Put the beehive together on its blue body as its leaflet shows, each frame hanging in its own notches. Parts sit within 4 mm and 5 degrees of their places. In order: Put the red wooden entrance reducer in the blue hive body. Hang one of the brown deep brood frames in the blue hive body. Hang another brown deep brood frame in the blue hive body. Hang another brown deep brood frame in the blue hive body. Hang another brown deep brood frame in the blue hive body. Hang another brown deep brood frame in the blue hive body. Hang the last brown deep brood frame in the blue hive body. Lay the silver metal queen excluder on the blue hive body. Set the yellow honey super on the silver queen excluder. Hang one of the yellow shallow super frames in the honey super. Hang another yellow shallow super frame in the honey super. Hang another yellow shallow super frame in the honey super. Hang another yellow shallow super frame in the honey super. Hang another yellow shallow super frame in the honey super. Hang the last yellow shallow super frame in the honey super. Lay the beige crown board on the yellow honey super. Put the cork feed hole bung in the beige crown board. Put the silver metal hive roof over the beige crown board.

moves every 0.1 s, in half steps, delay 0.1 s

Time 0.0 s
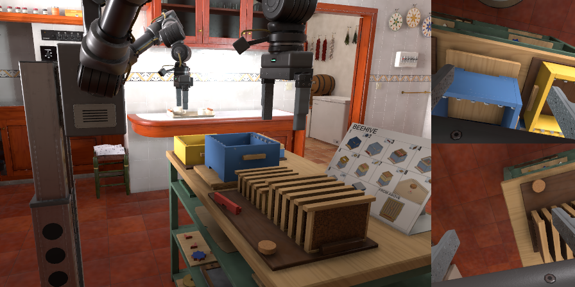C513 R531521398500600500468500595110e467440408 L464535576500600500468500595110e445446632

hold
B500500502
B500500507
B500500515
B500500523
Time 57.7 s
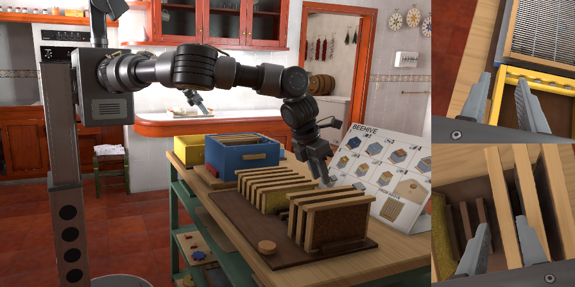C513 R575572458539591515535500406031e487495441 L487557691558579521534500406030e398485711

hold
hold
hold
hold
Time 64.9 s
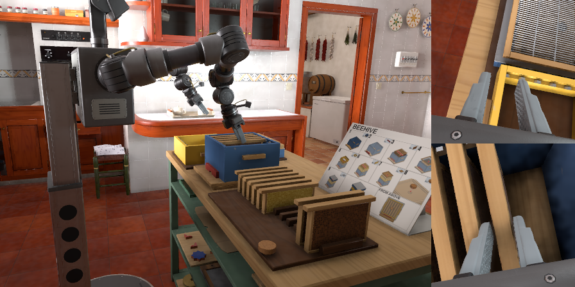C513 R529572582540591514534500406025e512476522 L487557691558579521534500406030e398485711

R512450468
R524454437
R537470411e497482400
R542490396e496496388
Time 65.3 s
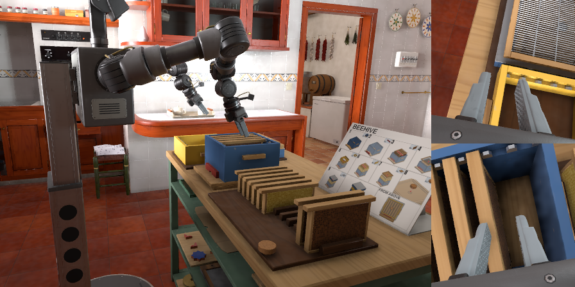C513 R532563574540590514534499406031e511471514 L487557691558579521534500406030e398485711

R545500390e493508385
R544500393e491528377
R544500393e486536379
R542502392
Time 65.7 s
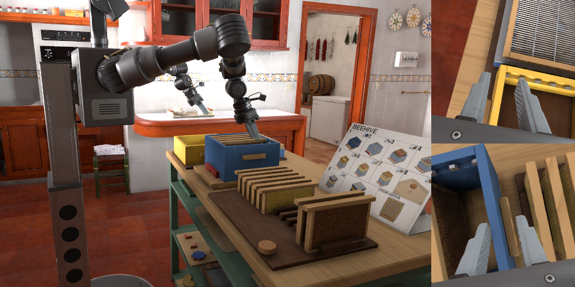C513 R542563551540591514535500406031e509475486 L487557691558579521534500406030e398485711

R543502389
R541502390
R541502390e462542399
R539502391
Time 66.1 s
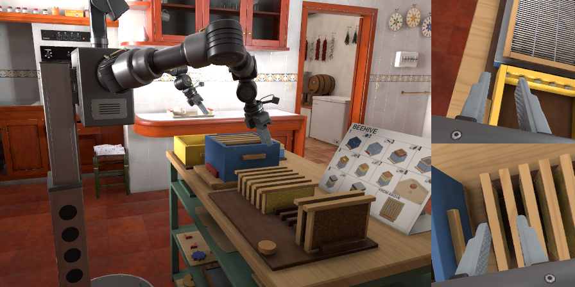C513 R549563532540591514535500406031e505479470 L487557691558579521534500406030e398485711

R538504389
R538504389
R536504390
R538504389
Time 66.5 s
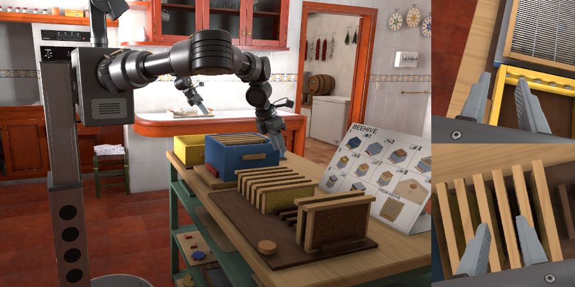C513 R558564507540591514535500406031e494488450 L487557691558579521534500406030e398485711

R538504389
R538502389
R537504392
R537504392
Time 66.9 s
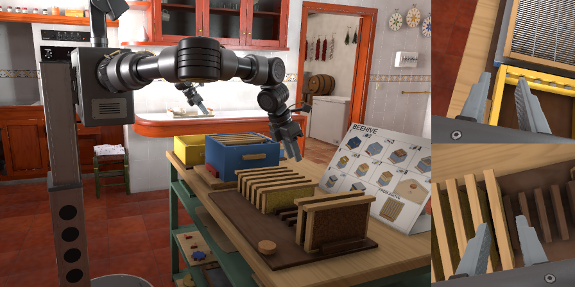C513 R565565485540591515535500406031e488492442 L487557691558579521534500406030e398485711

R537504392
R538502389
R537504392
R537508392
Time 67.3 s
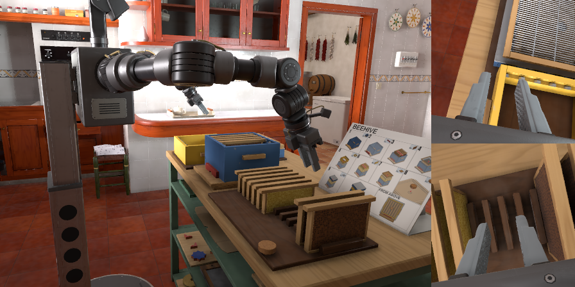C513 R572566467540591515535500406031e486494440 L487557691558579521534500406030e398485711

R532518409
R524530430
R513536461
R505534482
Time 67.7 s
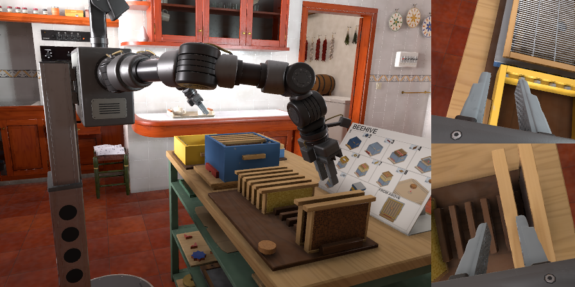C513 R577570450540591515535500406031e488495442 L487557691558579521534500406030e398485711

R501522497
R500508500
hold
hold
R500514500
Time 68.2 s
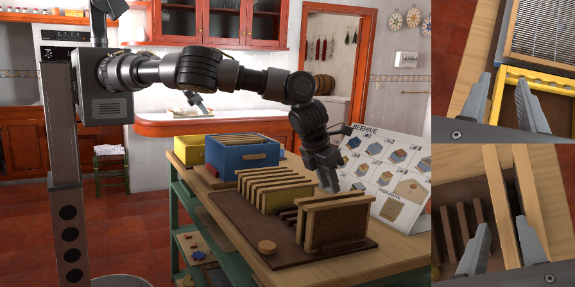C513 R578574449540591514535499406031e489497443 L487557691558579521534500406030e398485711

R499528498503502501500
R499534498
R500528500
R498516501
